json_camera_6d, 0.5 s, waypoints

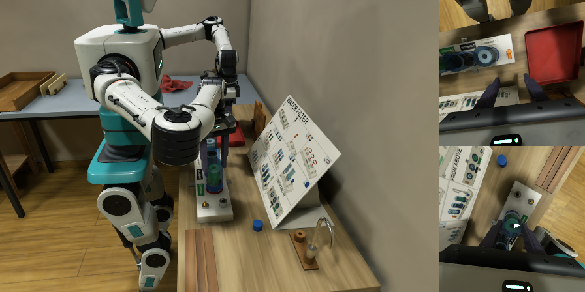R -17 63 896, 0 85 52, -91 21 -35, 54. L 30 -80 1091, 0 85 53, -8 -52 85, 66. Base. Camera 648, 0 -85 -52
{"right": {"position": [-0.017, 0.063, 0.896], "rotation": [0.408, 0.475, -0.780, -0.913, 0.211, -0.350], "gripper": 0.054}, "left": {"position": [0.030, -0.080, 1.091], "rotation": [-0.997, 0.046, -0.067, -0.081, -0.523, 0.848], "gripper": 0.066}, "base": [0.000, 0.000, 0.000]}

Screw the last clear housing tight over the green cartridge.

{"right": {"position": [-0.016, 0.065, 0.897], "rotation": [0.229, 0.506, -0.832, -0.973, 0.117, -0.197], "gripper": 0.066}, "left": {"position": [0.030, -0.080, 1.091], "rotation": [-0.997, 0.046, -0.067, -0.081, -0.523, 0.848], "gripper": 0.066}, "base": [0.000, 0.000, 0.000]}
